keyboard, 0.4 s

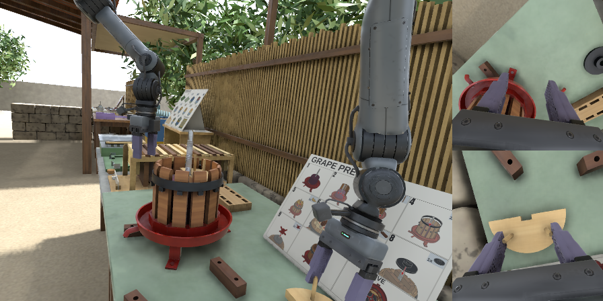R 216 315 412, -31 94 -13, -40 -1 91, 73. L -255 184 841, 0 100 0, 38 0 93, 60. Base. Camera 396, 2 18 98, 100 -9 0

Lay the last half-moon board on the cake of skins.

R> a41 r77 w27 i8 q21 l2 x11
